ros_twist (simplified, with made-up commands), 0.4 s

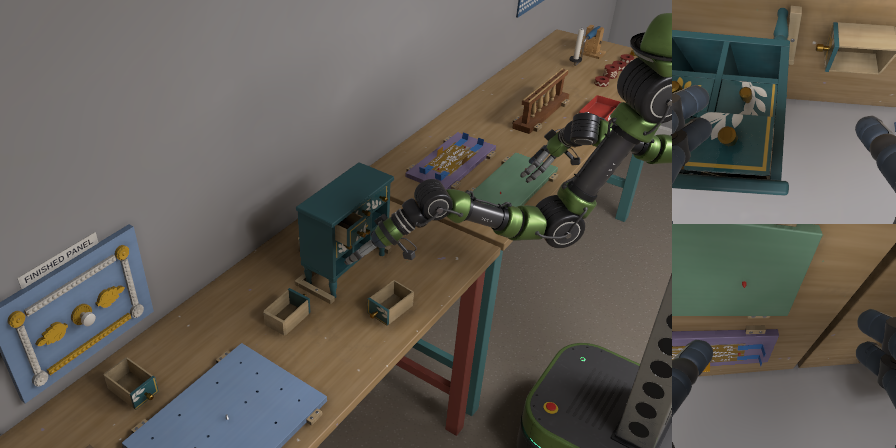R 425 -35 159, 54 25 -80, -29 95 10, 95, tips 0 -57 145, 12 55 147, -12 56 147. L 551 653 233, 64 -2 -77, 3 100 0, 96, tips 0 57 145, 12 -56 147, -12 -56 147. Base. Camera -263 1788 1375, 49 -62 -61, -79 -61 -2

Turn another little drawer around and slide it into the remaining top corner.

right_twist: {linear: {x: 0.001, y: 0.001, z: 0.000}, angular: {x: 0.00, y: 0.00, z: 0.00}}
right_gripper: {position: 0.096}
right_thumb: {thumb_x: 0.000, thumb_y: 0.000, thumb_z: 0.000}
right_index: {index_x: 0.000, index_y: 0.000, index_z: 0.000}
right_middle: {middle_x: 0.000, middle_y: 0.000, middle_z: 0.000}
left_twist: {linear: {x: 0.086, y: 0.016, z: -0.002}, angular: {x: 0.00, y: 0.00, z: 0.00}}
left_gripper: {position: 0.096}
left_thumb: {thumb_x: 0.000, thumb_y: 0.000, thumb_z: 0.000}
left_index: {index_x: 0.000, index_y: 0.000, index_z: 0.000}
left_middle: {middle_x: 0.000, middle_y: 0.000, middle_z: 0.000}
cmd_vel: {linear: {x: 0.000, y: 0.000}, angular: {z: 0.000}}
